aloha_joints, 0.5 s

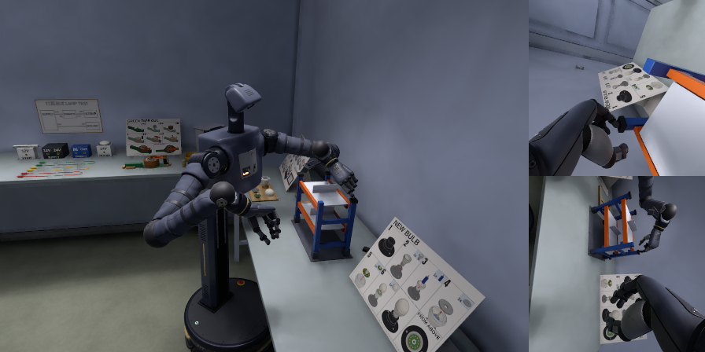R joints 15 61 16 115 98 -84 -73, 464 -349 284, 58 1 -81, 3 100 3, 24, tips 15 28 124, 24 67 126, 6 66 126, -10 40 66, -21 39 60. L joints 77 37 -65 120 41 -86 14, 557 108 291, 48 36 -80, -67 74 -7, 18, tips 15 -24 124, 14 -72 125, 6 -43 74, -9 -40 66, -21 -39 60. Torso joints 720. Base. Camera 922 -1087 855, -51 77 -38, 83 56 3
[1.337, 0.649, -1.141, 2.095, 0.708, -1.500, 0.241, 0.19, 0.015, -0.024, 0.124, 0.014, -0.072, 0.125, 0.006, -0.043, 0.074, -0.009, -0.040, 0.066, -0.021, -0.039, 0.060, 0.267, 1.065, 0.272, 2.010, 1.716, -1.471, -1.278, 0.25, 0.015, 0.028, 0.124, 0.024, 0.067, 0.126, 0.006, 0.066, 0.126, -0.010, 0.040, 0.066, -0.021, 0.039, 0.060, 0.720, 0.000, 0.000, 0.000]

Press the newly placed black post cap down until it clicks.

[1.372, 0.627, -1.128, 2.076, 0.774, -1.556, 0.224, 0.19, 0.015, -0.024, 0.124, 0.016, -0.070, 0.126, 0.006, -0.044, 0.074, -0.010, -0.040, 0.066, -0.021, -0.039, 0.060, 0.269, 1.067, 0.273, 2.011, 1.719, -1.472, -1.275, 0.25, 0.015, 0.027, 0.125, 0.024, 0.067, 0.126, 0.006, 0.066, 0.126, -0.010, 0.040, 0.066, -0.021, 0.039, 0.059, 0.719, 0.000, 0.000, 0.000]
